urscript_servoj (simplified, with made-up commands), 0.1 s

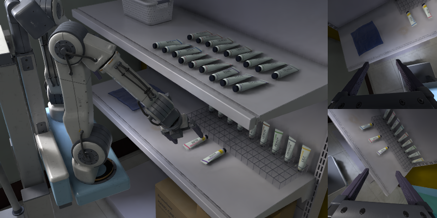R joints 29 -10 146 59 35 41, 592 -224 1129, 55 25 -80, 77 -52 36, 80. L joints 65 -16 144 34 41 82, 469 381 1135, 44 7 -90, -13 -98 -14, 80. Torso joints 781. Camera 95 -1056 1862, 37 76 -54, 90 -44 0
right: servoj([0.5098, -0.1703, 2.5539, 1.0335, 0.6046, 0.7163])
right: rq_move(0)
left: servoj([1.1365, -0.2710, 2.5148, 0.5902, 0.7158, 1.4294])
left: rq_move(0)
set_torso([0.781])

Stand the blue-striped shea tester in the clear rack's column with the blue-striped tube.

right: servoj([0.5093, -0.1650, 2.5577, 1.0434, 0.5998, 0.7045])
left: servoj([1.1360, -0.2660, 2.5204, 0.5964, 0.7066, 1.4214])
set_torso([0.756])
